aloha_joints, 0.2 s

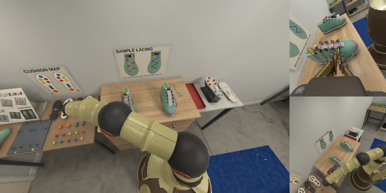R joints -56 18 57 51 -39 98 173, 451 324 1050, 19 -83 -53, -91 5 -41, 3. Torso joints 252. Camera 46 194 1732, 57 -10 -82, -16 -99 1
[-0.978, 0.315, 0.991, 0.898, -0.674, 1.716, 3.011, 0.02, 0.252]

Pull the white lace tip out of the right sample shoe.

[-0.978, 0.308, 1.006, 0.883, -0.676, 1.719, 3.007, 0.00, 0.252]
